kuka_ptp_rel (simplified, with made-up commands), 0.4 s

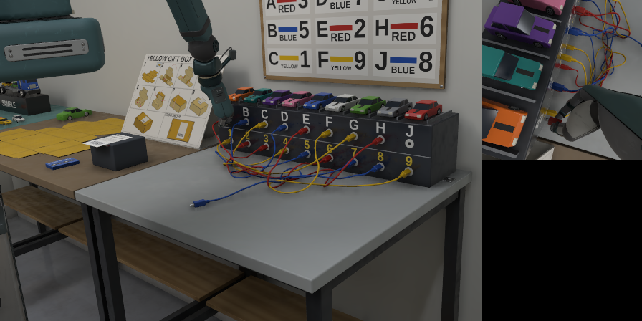R joints -41 71 75 19 137, 552 439 99, 21 73 -65, 6 -68 -74, 0, tips 16 36 124, 17 57 126, 6 45 63. Torso joints 809. Base. Camera -28 -909 407, 41 87 -28, 89 -44 -7

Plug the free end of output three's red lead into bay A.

PTP_REL {A1 0.10, A2 1.68, A3 -5.18, A4 6.18, A5 2.56}
